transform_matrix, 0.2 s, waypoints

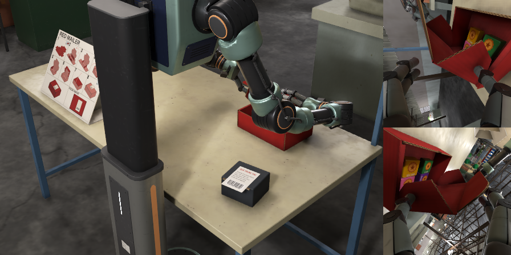R 515 -110 169, 13 94 -32, -50 34 80, 120, tips 0 -69 146, 12 68 146, -12 68 147. L 554 100 173, 28 -90 -33, -8 32 -94, 101, tips 0 59 146, 12 -59 147, -12 -59 147. Base. Camera -762 -1068 1048, 55 65 -52, 76 -65 -3
right matrix: -0.859 -0.495 0.132 0.515 -0.053 0.343 0.938 -0.110 -0.510 0.798 -0.320 0.169; gripper: 0.120; thumb: 0.000 -0.069 0.146; index: 0.012 0.068 0.146; middle: -0.012 0.068 0.147
left matrix: -0.956 -0.076 0.283 0.554 -0.292 0.324 -0.900 0.100 -0.023 -0.943 -0.332 0.173; gripper: 0.101; thumb: 0.000 0.059 0.146; index: 0.012 -0.059 0.147; middle: -0.012 -0.059 0.147
base: 0.000 0.000 0.000

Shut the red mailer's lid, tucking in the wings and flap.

right matrix: -0.858 -0.487 0.167 0.511 -0.072 0.434 0.898 -0.117 -0.509 0.758 -0.408 0.165; gripper: 0.119; thumb: 0.000 -0.069 0.145
left matrix: -0.948 -0.110 0.297 0.548 -0.317 0.318 -0.894 0.112 0.004 -0.942 -0.336 0.167; gripper: 0.102; thumb: 0.000 0.060 0.146; index: 0.012 -0.059 0.146
